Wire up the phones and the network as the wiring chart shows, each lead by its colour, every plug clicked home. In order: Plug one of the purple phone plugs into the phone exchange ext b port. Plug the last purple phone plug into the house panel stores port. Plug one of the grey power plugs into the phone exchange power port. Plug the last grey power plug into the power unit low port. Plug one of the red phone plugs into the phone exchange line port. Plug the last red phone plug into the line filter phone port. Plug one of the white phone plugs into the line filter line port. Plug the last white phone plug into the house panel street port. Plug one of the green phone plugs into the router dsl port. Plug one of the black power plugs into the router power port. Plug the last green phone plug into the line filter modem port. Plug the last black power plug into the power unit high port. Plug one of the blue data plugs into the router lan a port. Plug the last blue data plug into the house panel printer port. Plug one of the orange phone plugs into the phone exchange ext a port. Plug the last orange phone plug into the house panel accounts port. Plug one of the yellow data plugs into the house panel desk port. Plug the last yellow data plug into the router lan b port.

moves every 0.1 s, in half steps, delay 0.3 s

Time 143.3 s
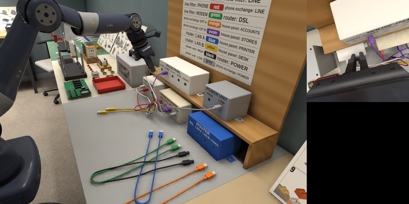C528 R501580481537591519544500410013e420514412

R510498501499500502500
R508498500
R508498502
R510498503
R510498503
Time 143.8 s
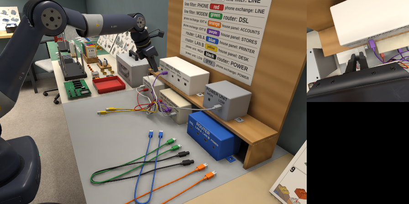C528 R503580482536591518544500410013e422516413

R508498502
R508496502
R510498503
R511498505
R515498506
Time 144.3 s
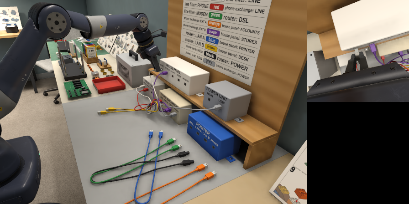C528 R506580483536592518544500410013e425519415

R520498510
R524498511
R528498512
R530500513
hold
